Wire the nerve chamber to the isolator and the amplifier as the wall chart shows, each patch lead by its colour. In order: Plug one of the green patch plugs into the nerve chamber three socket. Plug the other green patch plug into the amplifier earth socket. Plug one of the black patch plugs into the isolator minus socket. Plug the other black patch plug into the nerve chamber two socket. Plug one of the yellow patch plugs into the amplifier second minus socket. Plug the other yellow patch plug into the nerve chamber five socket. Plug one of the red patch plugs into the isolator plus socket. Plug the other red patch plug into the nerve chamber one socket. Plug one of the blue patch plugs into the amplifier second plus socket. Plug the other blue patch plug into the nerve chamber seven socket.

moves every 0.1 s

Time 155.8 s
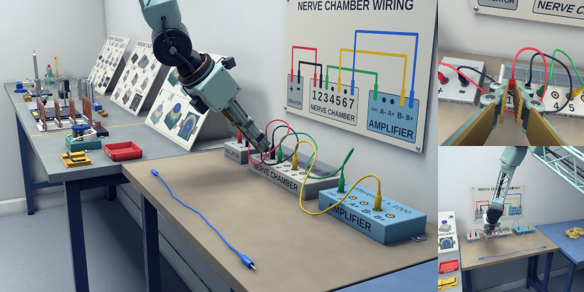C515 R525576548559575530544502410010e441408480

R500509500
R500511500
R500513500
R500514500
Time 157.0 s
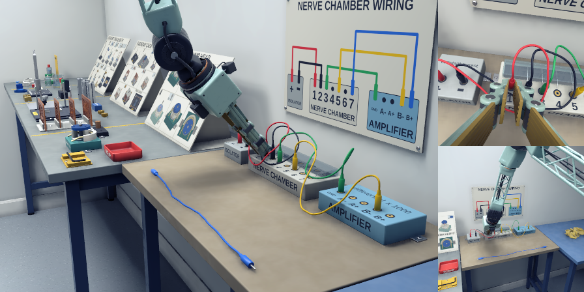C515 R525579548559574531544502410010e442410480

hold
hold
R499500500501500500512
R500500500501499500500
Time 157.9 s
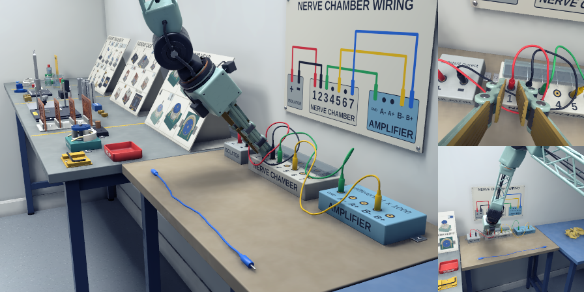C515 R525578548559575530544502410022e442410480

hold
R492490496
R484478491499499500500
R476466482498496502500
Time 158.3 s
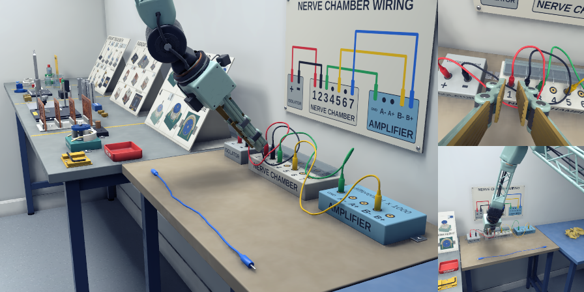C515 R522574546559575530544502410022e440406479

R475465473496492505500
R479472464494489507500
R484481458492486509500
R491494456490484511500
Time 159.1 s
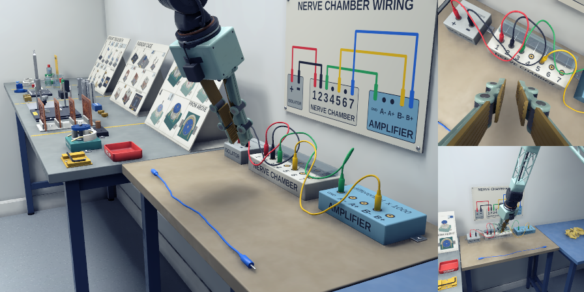C515 R511563515531591528574496433022e443383454

R498504461488487507500
R498505459486486506500
R499504459485486505500
R499503461485486504500
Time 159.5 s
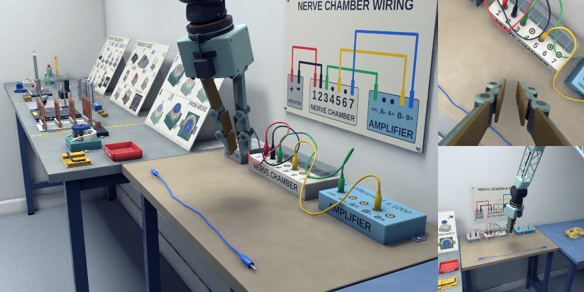C515 R510564499520597517586491450022e447381447

R499503465484486504500
R499503467483487503500
R499503468483487502500
R498503470483487502500
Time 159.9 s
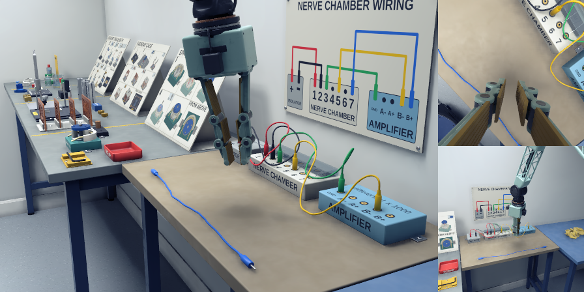C515 R509565486514599499594486470022e448382446

R498503471482487501500
R499504473482488501500
R498503474482488500500
R498504476482488500500
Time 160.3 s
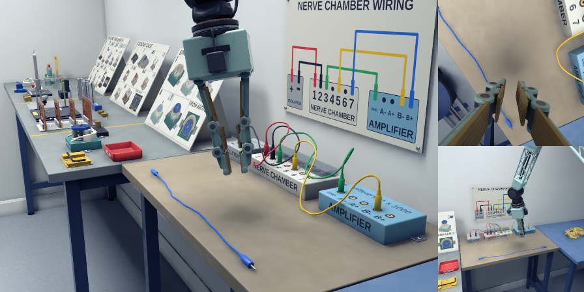C515 R508567474514597479598484491022e448385450

R498506477482487500500
R498507478482488500500
R498509479482488499500
R497509481481488499500
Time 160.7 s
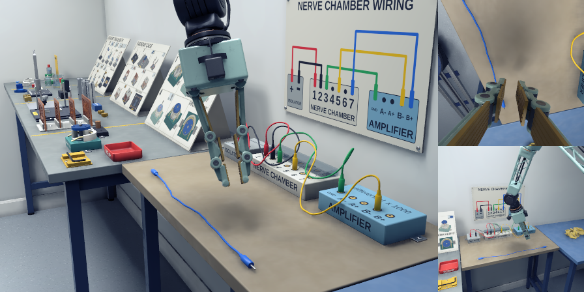C515 R507569465519590460598485512022e448390457

R497510482481488499500
R498511482482488499500
R497512482482488499500
R497514480482488500500
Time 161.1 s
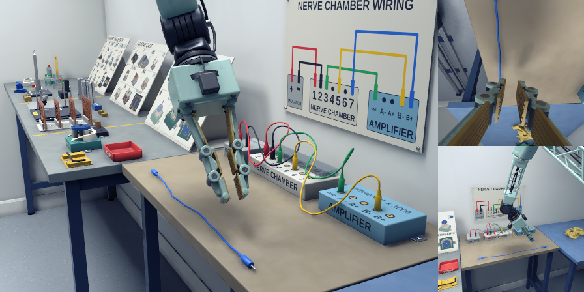C515 R506574457527578444594491532022e448400467

R496517477482489500500
R496519473484491500500
R497517476489496501500
R497512482494499501500
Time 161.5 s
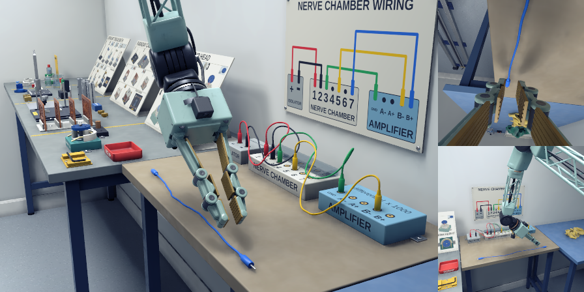C515 R504581447531568433591499542022e450412474

R498506490
hold
hold
hold
R503503493
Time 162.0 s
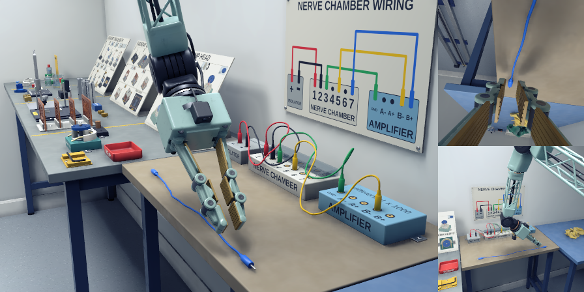C515 R504582446531567432591500542022e451414475

R507505486
R511508478
R512510476
R510512479
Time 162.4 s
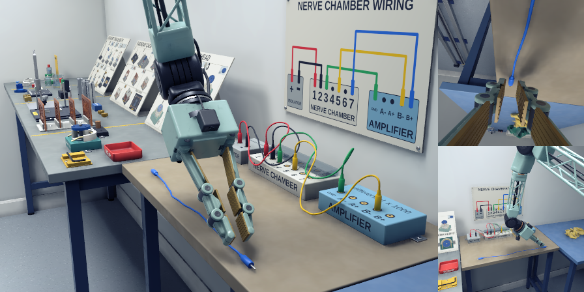C515 R508585438531567432591500541022e457415471

R507512485500500500500
R504509491
R502507494
R501504497
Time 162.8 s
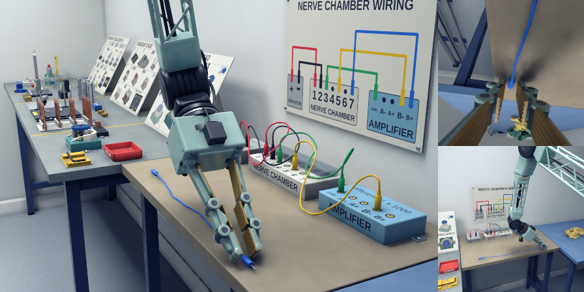C515 R510589433531567432591500541022e461419469

hold
hold
R500500500500500500478
hold
hold
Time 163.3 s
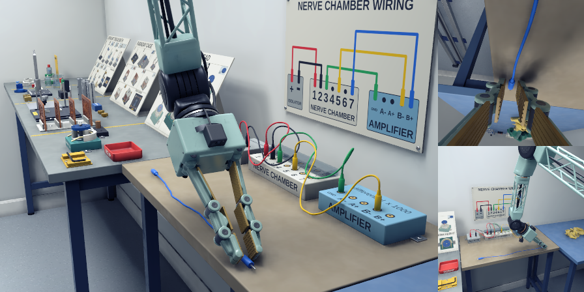C515 R510589433531567432591500541020e461419469

hold
hold
hold
hold
hold
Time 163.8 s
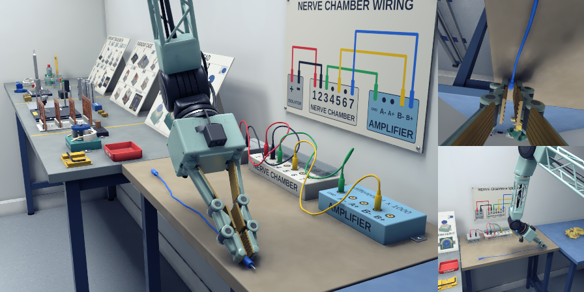C515 R510589433531567432591500541010e461419469

R503487501502501499500
R507474503505503498500
R512469505511507497500
R517474505515510496500
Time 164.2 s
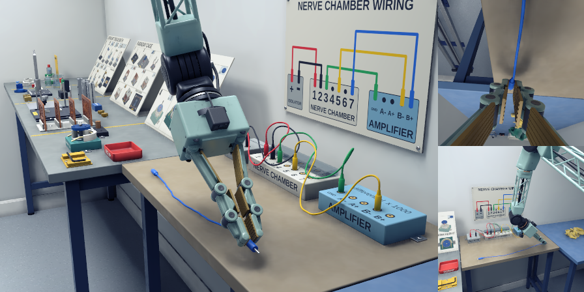C515 R512581434531571436593494537010e459409464

R519479505516512496500
R518482505517511497500
R518484505517511497500
R517485504517511496500
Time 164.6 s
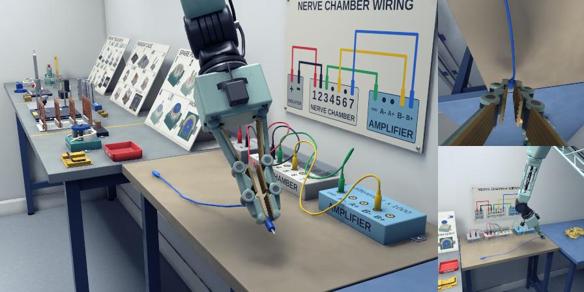C515 R520573436525582449597482519010e460396450

R518485504517511496500
R518485504517511496500
R518486503517512496500
R518487503517512496500
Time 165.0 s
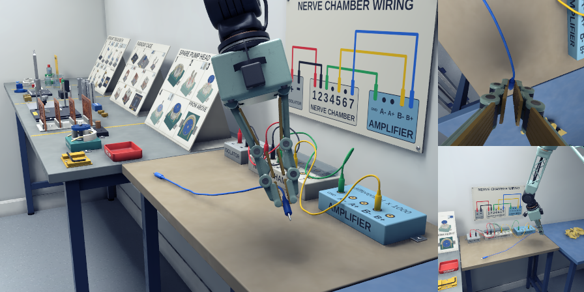C515 R527567438523591465597474497010e460387437

R519488504518511496500
R519488505518511495500
R520490504517511495500
R521492505517511495500
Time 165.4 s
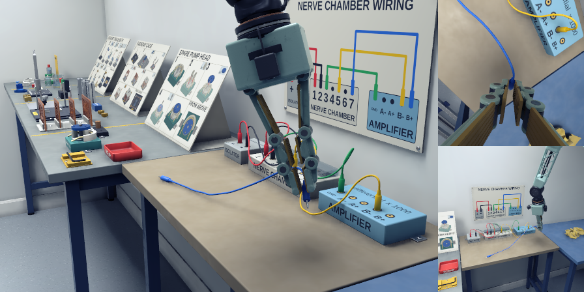C515 R535562440525595483592471475010e461381425

R522494505517512495500
R522495505517512495500
R522497506517512495500
R523498506516512495500
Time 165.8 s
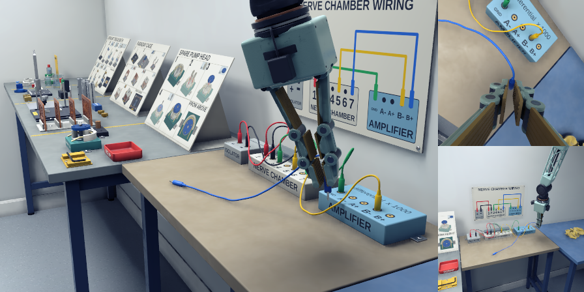C515 R544560442530595500584474452010e463379417

R522499507516512495500
R523499507516511494500
R524500508516512493500
R523500508516512493500
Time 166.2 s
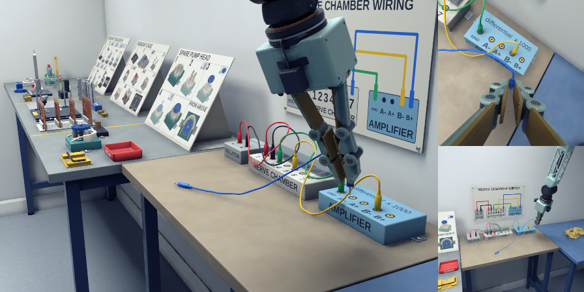C515 R554560445538591514572480433010e467380412

R524500508516512493500
R523502509516512493500
R524504510515512492500
R524506510514512491500
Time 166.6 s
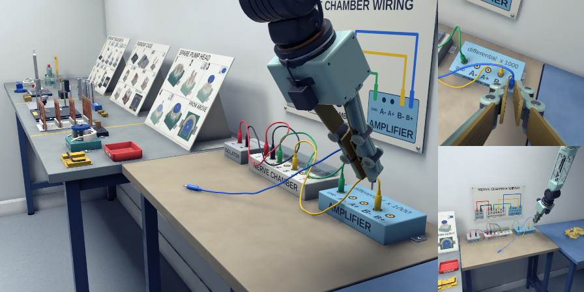C515 R564560448550583525557490419010e471385409

R523518510513512492500
R520531510511511494500
R512534507507507497500
R504528503
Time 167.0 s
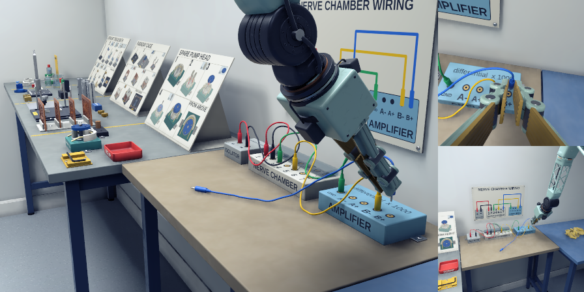C515 R573570451560574529544499410010e480397413

R499516501
R499508501
hold
hold
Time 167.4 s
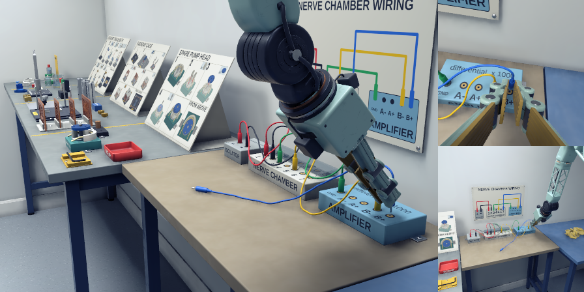C515 R572574452561574529544499410010e482400414

hold
hold
hold
R500503500
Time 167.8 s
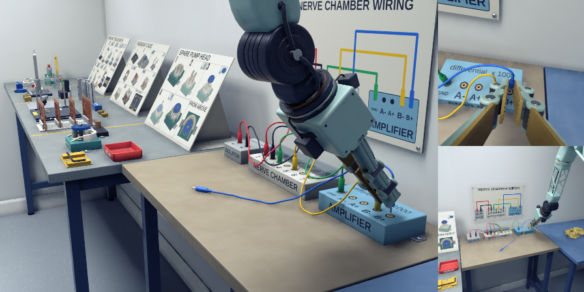C515 R572574452561574529544499410010e482400414

R499505500
R500506500
R500506500
R500507500
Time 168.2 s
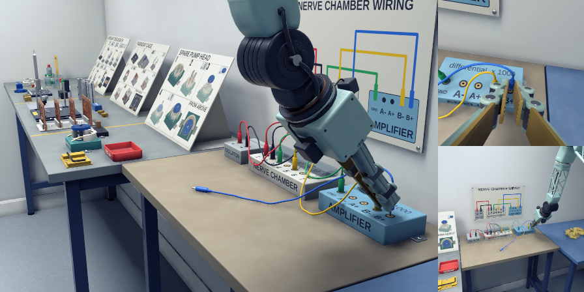C515 R572576452561574529544499410010e483402414

R500509500
R500510500
R500511500500500501500
R500512500
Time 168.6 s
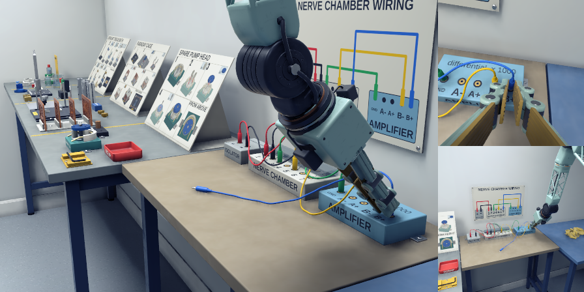C515 R572579452561574529544499410010e485405415

R500512500
hold
hold
R500507500
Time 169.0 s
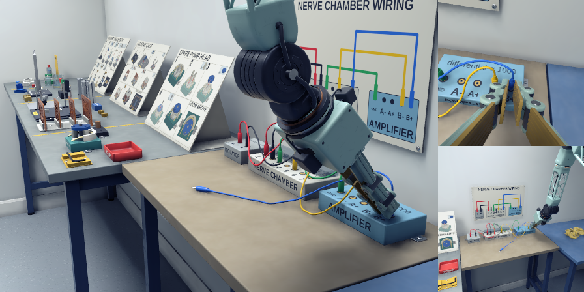C515 R572579452562573530544500410010e486405414

R500502500
R500500500
R500499500
hold
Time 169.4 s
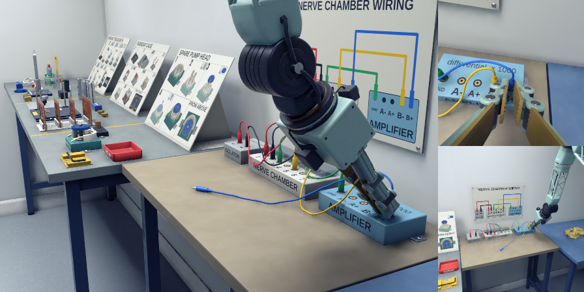C515 R572579452560574529544499410010e485404414

hold
hold
R500499500500500500512
hold
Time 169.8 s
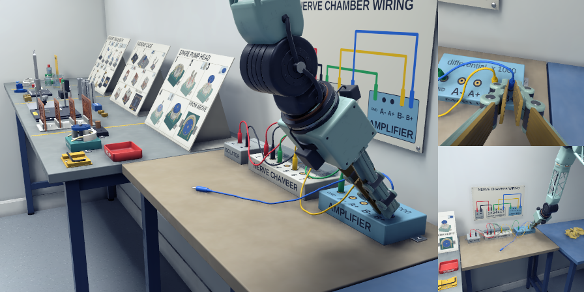C515 R572579452560575529544500410010e485404414

hold
hold
hold
hold
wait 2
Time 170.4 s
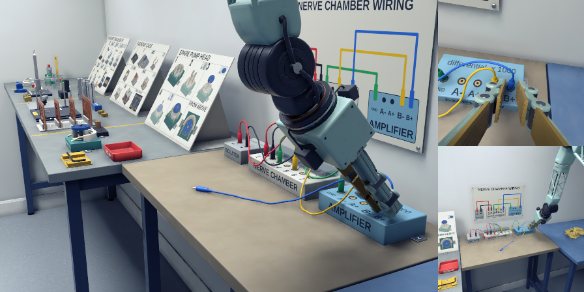C515 R572578452560574529544500410022e485404414

R492489496
R483477493500501501500
R472466493499503504500
R465466497499505508500
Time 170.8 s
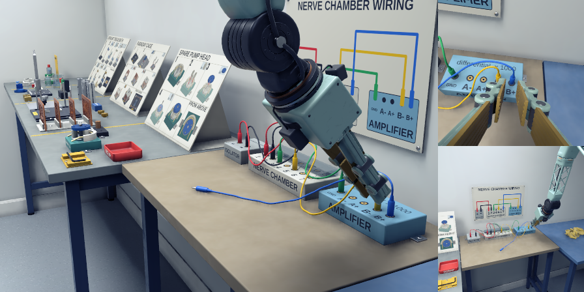C515 R566570449560575528542500409022e479395413

R463473506499508513500
R464482514499511516500
R468494523499511519500
R470499526499511519500
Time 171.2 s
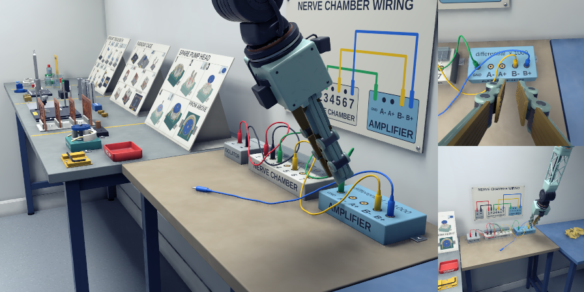C515 R550562456545587520527508404022e466383417

R473501527500511519500
R473503529501511519500
R475503527501511518500
R476503527502510518500
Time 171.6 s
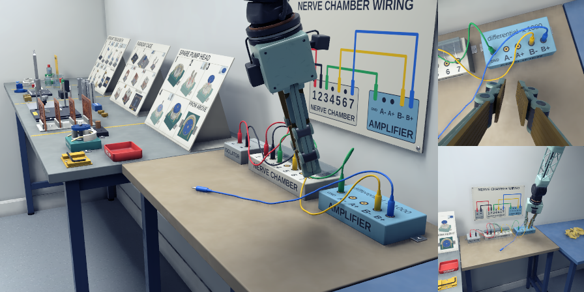C515 R540563466525596515508513401022e463382424

R477504526503510518500
R478503524503510518500
R478503524504510519500
R479504523504510519500
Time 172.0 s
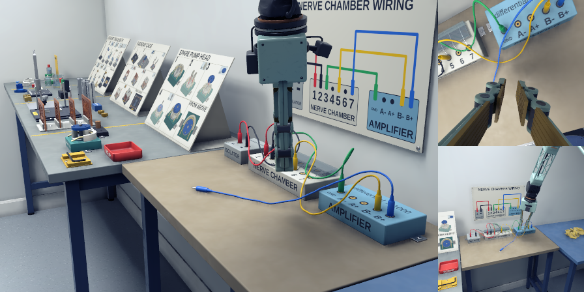C515 R530564476504599516489517402022e464386428

R481505521504509519500
R482504521504509519500
R483506520505509519500
R483507519505508519500
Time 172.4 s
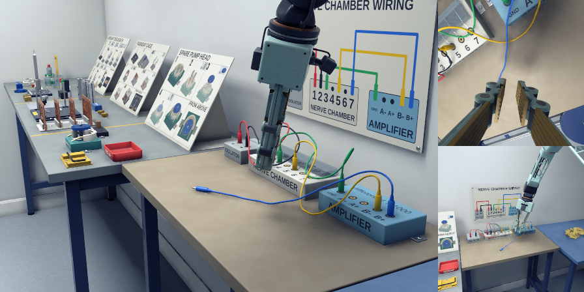C515 R523566485482596522472516405022e470394431

R483508518505508519500
R484509518505508520500
R485511517505508520500
R486513516505507520500
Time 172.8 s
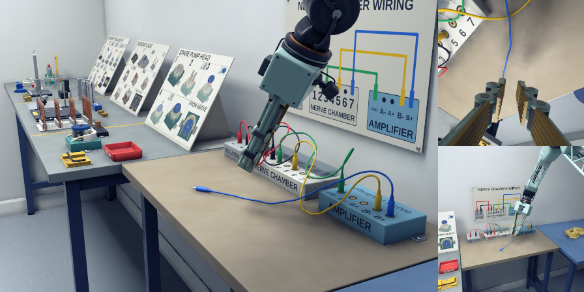C515 R517570492460587529458511410022e479406432

R487514515505507520500
R487515515505506520500
R485519517505505520500
R482523519505504519500
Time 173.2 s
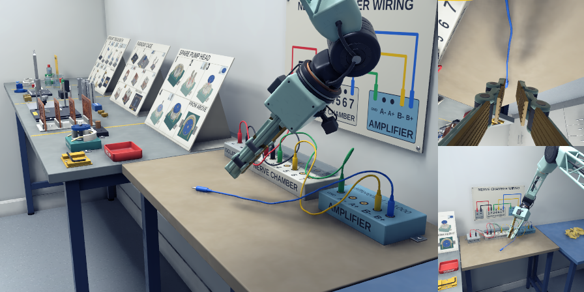C515 R511576499441572536450503414022e488424433

R482522518504502514500
R485517515502500507500
R491509509
R497504503501500501500
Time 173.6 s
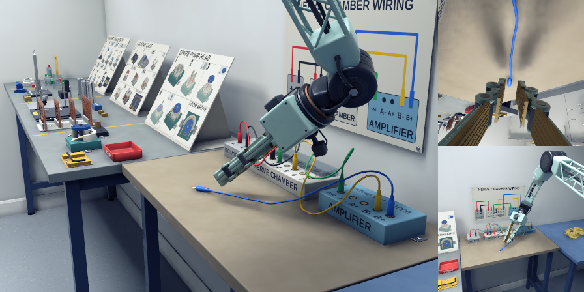C515 R506582504435566537450499414022e492437438

hold
hold
R493503505
R486505509500499500500
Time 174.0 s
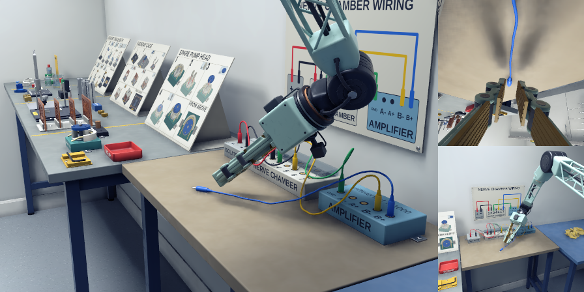C515 R504582505434565538450500414022e492437438

R480509513
R479510514500498500500
R481511512
R486512509
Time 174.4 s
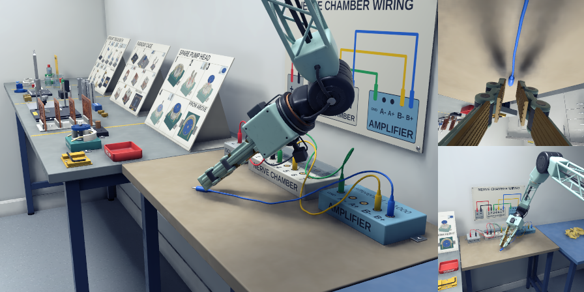C515 R496587510433565537452500412022e489438443

R491510505
R495508504
hold
hold
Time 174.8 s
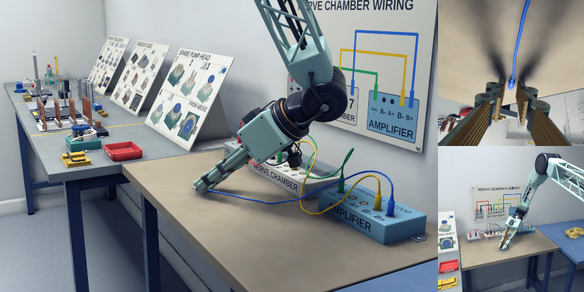C515 R494589511433565537451500413022e489440445

R500500500500500499478
hold
R499500500500500500500
hold
